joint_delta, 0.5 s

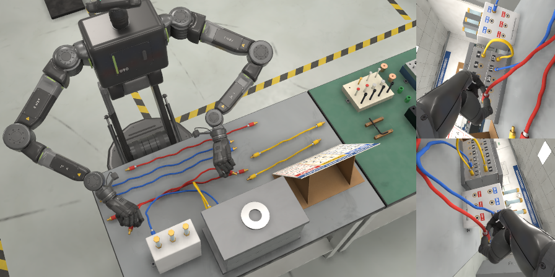R joints 67 54 -89 96 7 -21 33, 603 -229 106, 66 -16 -74, 53 79 31, 4, tips 18 33 106, 18 59 108, 7 45 63, -10 43 56, -22 42 51. L joints 77 49 -107 111 -7 -54 62, 551 193 108, 61 29 -73, -71 61 -35, 4, tips 18 -33 106, 19 -59 108, 6 -45 63, -10 -43 56, -22 -42 51. Torso joints 341. Base. Camera 1213 -183 1745, -45 19 -87, 41 91 -1

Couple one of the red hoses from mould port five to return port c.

R459467549383475753478496t500505498i501493497m500500500r500500500l501499501 L484524572411369813548496t501486493i502514493m500500500r500500500l501500501
